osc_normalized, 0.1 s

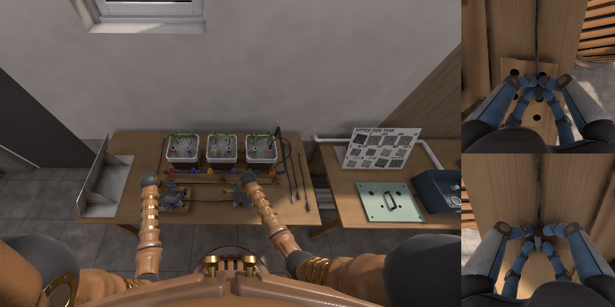R 486 -64 7, 0 6 -100, 74 -67 -4, 35, tips 0 -28 179, 28 0 179, 0 27 178, -27 -1 178. L 457 289 67, 2 -23 -97, -64 -75 17, 17, tips 0 14 179, 14 -2 179, 2 -23 178, -23 2 177. Base. Head 0 57. Camera 103 1 1117, 54 0 -84, 0 -100 0

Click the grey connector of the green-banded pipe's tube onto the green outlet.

[0.000, 0.000, 0.000, 0.000, 0.000, 0.000, 0.67, 0.000, 0.019, -0.006, -0.012, 0.000, 0.000, -0.003, -0.018, -0.003, 0.016, 0.001, -0.003, 0.000, 0.000, 0.000, 0.000, 0.000, 0.000, 0.98, 0.000, 0.000, 0.000, 0.000, 0.000, 0.000, 0.000, 0.000, 0.000, 0.000, 0.000, 0.000, 0.000, 0.000, 0.000, 0.000, 0.000]
